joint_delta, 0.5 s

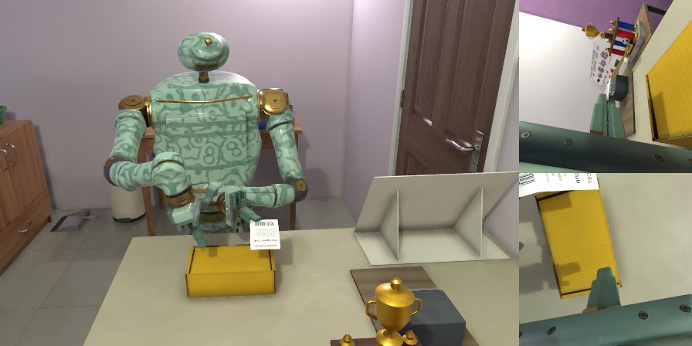R joints 77 7 -49 62 102 -118 -2, 611 -31 936, 3 31 -95, 100 -10 1, 0. L joints 44 13 -70 105 -6 -133 36, 532 118 945, 86 50 -1, -1 0 -100, 0. Torso joints 282. Base. Camera 1552 5 1490, -92 11 -37, 13 99 -2

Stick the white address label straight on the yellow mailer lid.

R501500500500501499501500 L486335456317454479558501 B500500500
